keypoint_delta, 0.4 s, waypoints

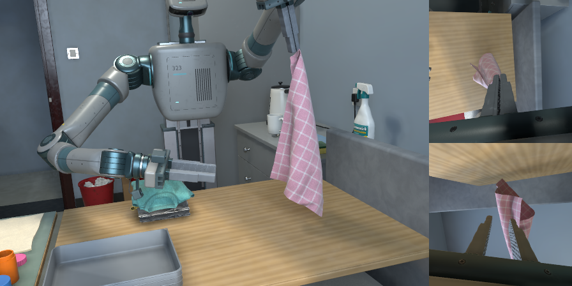R -27 317 1013, 99 15 -2, 5 -24 97, 35. L 208 3 1077, 23 95 21, 90 -29 31, 2. Base. Camera 478, -1 23 97, 100 5 0

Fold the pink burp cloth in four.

R501500500499499501499499501 L500500500504499501496501498
